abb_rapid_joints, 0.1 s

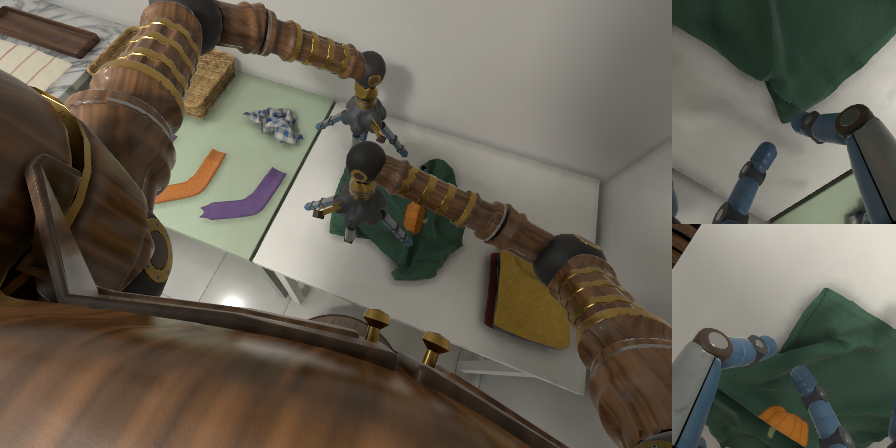R joints 19 47 -95 107 51 -99 87, 440 102 108, -7 -1 -100, 100 0 -7, 28, tips 0 -24 179, 146 0 158, 0 24 179, -146 0 158. L joints 32 82 -120 79 86 -59 52, 734 197 83, 0 1 -100, -100 -1 0, 28, tips 0 24 179, 146 0 158, 0 -24 179, -146 0 158. Torso joints 493. Base. Camera 94 24 914, 38 15 -91, 37 -93 0
T_ROB_R: MoveAbsJ [18.6,46.9,-94.8,106.8,50.8,-98.9,87.4], vmax, fine, tool0;
T_ROB_R: g_MoveTo 27.8;
T_ROB_R: Set_thumb [0.0,-23.6,178.7];
T_ROB_R: Set_index [146.0,-0.1,157.7];
T_ROB_R: Set_middle [-0.2,23.9,179.1];
T_ROB_R: Set_ring [-145.9,0.0,157.7];
T_ROB_L: MoveAbsJ [31.6,81.6,-120.4,79.2,85.9,-58.7,51.6], vmax, fine, tool0;
T_ROB_L: g_MoveTo 28.2;
T_ROB_L: Set_thumb [0.0,23.6,179.0];
T_ROB_L: Set_index [145.9,-0.1,157.7];
T_ROB_L: Set_middle [0.2,-24.2,178.9];
T_ROB_L: Set_ring [-146.1,0.0,157.5];
Set_torso [493.4];
Set_base [0.0,0.0,0.0];

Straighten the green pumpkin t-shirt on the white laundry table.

T_ROB_R: MoveAbsJ [13.3,46.6,-93.5,102.6,49.7,-96.1,88.4], vmax, fine, tool0;
T_ROB_R: g_MoveTo 27.2;
T_ROB_R: Set_thumb [0.0,-24.0,178.7];
T_ROB_R: Set_index [146.0,-0.1,157.8];
T_ROB_R: Set_middle [-0.2,23.7,178.7];
T_ROB_R: Set_ring [-145.9,0.0,157.8];
T_ROB_L: g_MoveTo 27.5;
T_ROB_L: Set_thumb [0.0,23.6,178.5];
T_ROB_L: Set_index [145.8,-0.1,158.0];
T_ROB_L: Set_middle [0.2,-23.5,178.5];
T_ROB_L: Set_ring [-146.1,0.0,157.7];
